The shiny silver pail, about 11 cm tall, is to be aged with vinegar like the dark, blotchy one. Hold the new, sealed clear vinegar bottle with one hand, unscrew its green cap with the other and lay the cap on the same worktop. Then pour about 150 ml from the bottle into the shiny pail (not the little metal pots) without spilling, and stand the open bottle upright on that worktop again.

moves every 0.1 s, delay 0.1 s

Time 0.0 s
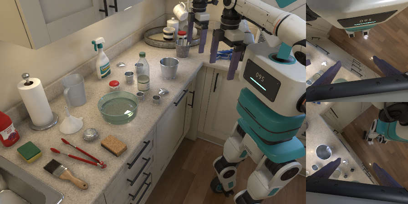C537 R551618521500600500527500404128e605569570 L566612452500600500527500404128e603559388

hold
R499502502498503499500
R496505506496508497500
R494507510493512496500
R492508512492515495500
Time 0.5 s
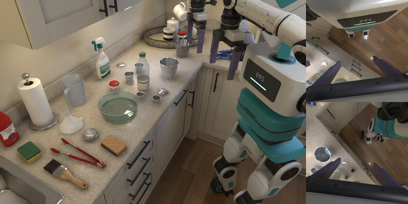C537 R550619523503600496519495402128e605571571 L566612452500600500527500404128e603559388

R492508512492516495500
R492508512492516495500
R492508512491516495500
R491509513491516495500e502514510
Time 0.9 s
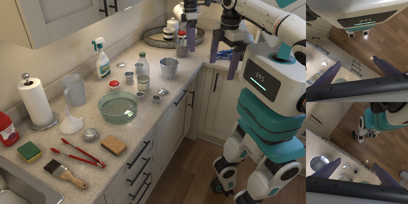C537 R547622527507598483498483401128e604577576 L566612452500600500527500404128e603559388

R491509513492516495500
R491508512492516495500
R491508512492516495500
R491508512492516495500
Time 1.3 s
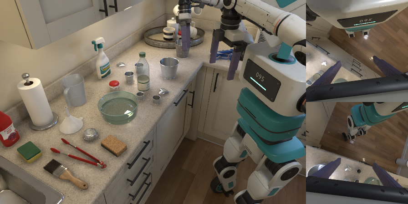C537 R543626534508593465469469410128e605584581 L566612452500600500527500404128e603559387

R491508512492516495500
R490507512492516495500
R490507512492516495500e505508504
R490508513492516495500e506505503
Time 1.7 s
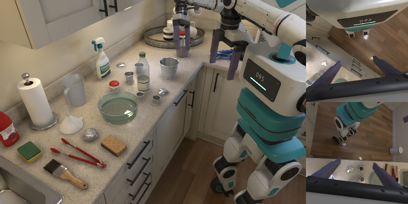C537 R539630539505587452446462425128e606591584 L566612452500600500527500404128e603559387

R490508513491516495500e506506503
R489508513491516495500e506505502
R489507513492516495500
R489507513492516495500
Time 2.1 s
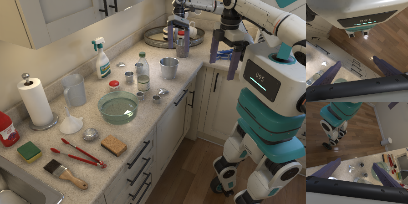C537 R534633545499580439426458447128e609593585 L566612452500600500528500404128e603559388

R488508512492516495500
R487509512492516495500
R487509512491516495500
R486508511491516495500
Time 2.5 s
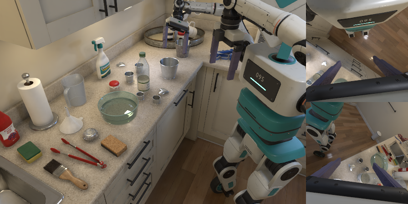C537 R529637550488572431413459472128e611595586 L566612452500600500527500404128e603559388

R485509510492517494500
R485510509492516494500
R484509509492516495500
R483510508491516495500
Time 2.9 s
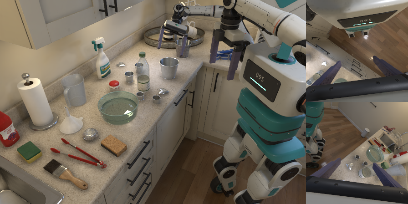C537 R522641555477563426406465500128e611597587 L566612452500600500527500404128e603559388

R483510506491516495500
R482510505492517495500
R482510504492517495500
R482510503491516495500
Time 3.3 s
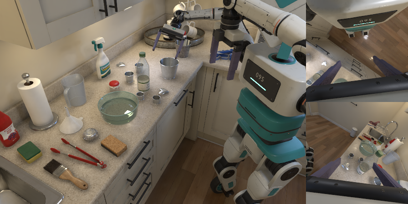C537 R514645557462556426407474528128e612598587 L566612452500600500527500404128e603559388

R482510501491516495500
R481510500492516495500
R481510499492516495500
R482510497492516495500
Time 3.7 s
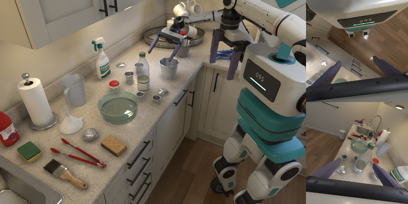C537 R506650558449550430416487552128e612599588 L566612452500600500527500404128e603559388

R484509497492515496500
R486508497493514496500
R490505498495509497500
R496503499498504499500
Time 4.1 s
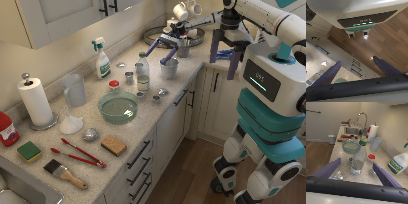C537 R500654556438546436428499570128e612599588 L566612452500600500527500404128e603559388

hold
hold
R499500499500500500482
R492505494
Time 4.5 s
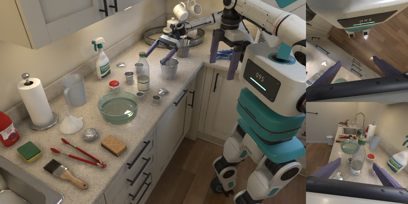C537 R499654556437545437430500571128e612599588 L566612452500600500527500404128e603559388

R485511488
R479515483
R476517481
R474519479
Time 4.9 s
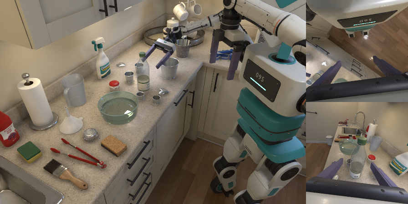C537 R492659550437545437430500571110e607603588 L566612452500600500527500404128e603559388

R474519478
R477517481
R481513486
R487509490
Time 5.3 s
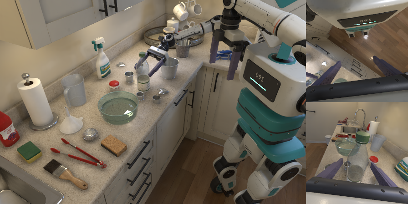C537 R481667542437545437430500571110e596612589 L566612452500600500527500404128e603559388

R492506493
hold
hold
hold
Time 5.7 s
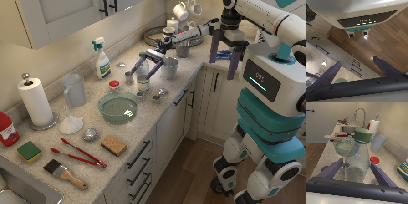C537 R478669539437545437430500571110e593617588 L566612452500600500527500404128e603559388

R500500500500500500460
R500500500500500500460
R500500500500500500460
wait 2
R500500500500500500460
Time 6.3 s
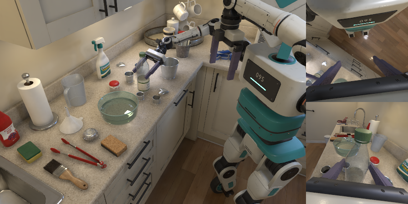C537 R478669540437545437430500571081e593617588 L566612452500600500527500404128e603559388

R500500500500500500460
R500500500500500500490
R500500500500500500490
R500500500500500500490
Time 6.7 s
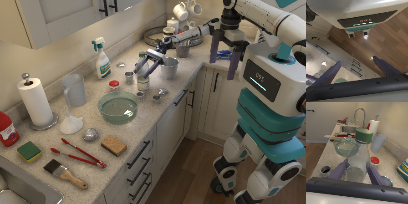C537 R478669539437545437430500571073e593617588 L566612452500600500527500404128e603559388

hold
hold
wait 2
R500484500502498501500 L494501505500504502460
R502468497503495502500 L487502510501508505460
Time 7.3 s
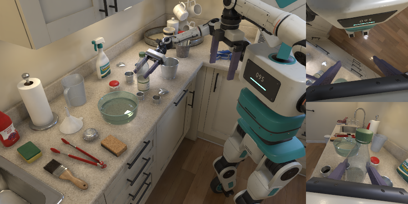C537 R478669539437545437430500571073e593617588 L566612452500600500527500404128e603559388

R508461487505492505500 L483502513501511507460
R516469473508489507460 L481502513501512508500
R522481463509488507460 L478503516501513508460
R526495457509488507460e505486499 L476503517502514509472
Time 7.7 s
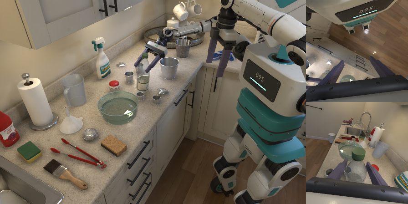C537 R482655534441547434422489562075e595612588 L559613457491600502512503401092e600560391

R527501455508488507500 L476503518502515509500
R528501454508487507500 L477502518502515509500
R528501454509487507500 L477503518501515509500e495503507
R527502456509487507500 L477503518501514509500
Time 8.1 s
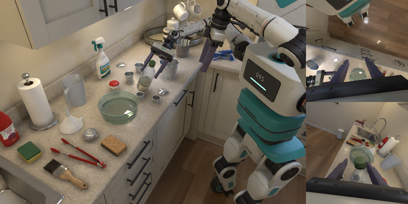C537 R493654514448550431415473545075e597607588 L549614465480598508490506401064e596563394

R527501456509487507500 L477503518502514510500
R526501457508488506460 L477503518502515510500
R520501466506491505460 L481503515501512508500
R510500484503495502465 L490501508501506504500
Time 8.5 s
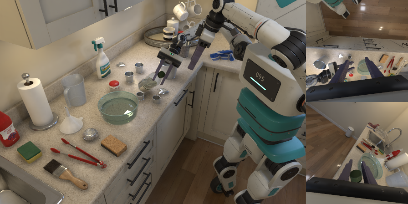C537 R505654495456555429412459524035e594606587 L539616473469594515467504406064e593565397

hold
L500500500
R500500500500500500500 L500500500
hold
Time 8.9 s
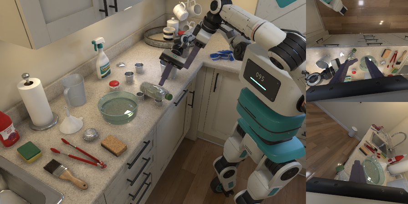C537 R508654491458556429412457519000e593607587 L536616475467593518462504408064e592566397

hold
R500503502505498499540
R500507504510495499540
R499510507513494498540
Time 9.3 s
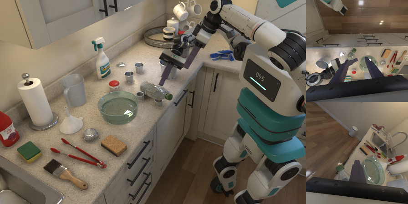C537 R508655491459558430411457516000e592607587 L536616475466593518462504408064e592566397

R498511509515494498540
R499511510516494498540
R500510508516493498540
R499509508516493498540
